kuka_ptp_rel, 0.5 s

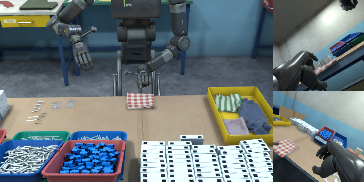R joints 1 52 -10 124 41 -43 28, 447 -240 146, 31 32 -90, 91 16 38, 32, tips 15 23 124, 21 70 125, 4 71 125, -13 71 122, -28 73 109. L joints 10 10 -59 78 -100 -58 117, 461 5 8, 88 -6 -46, -46 0 -89, 50, tips 15 -4 124, 15 -94 125, 6 -44 75, -10 -40 66, -22 -39 59. Torso joints 300. Base. Camera 1724 -42 808, -85 2 -53, 3 100 -1

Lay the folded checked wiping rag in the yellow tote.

R: GRIP(32.2)
L: PTP_REL {A1 1.99, A2 -0.84, A3 0.60, A4 -2.09, A5 0.66, A6 1.13, A7 0.65}
L: GRIP(38.5)
L: SET_thumb({thumb_x 0.1, thumb_y -6.4, thumb_z 0.1})
L: SET_index({index_x 0.0, index_y 9.2, index_z 0.2})
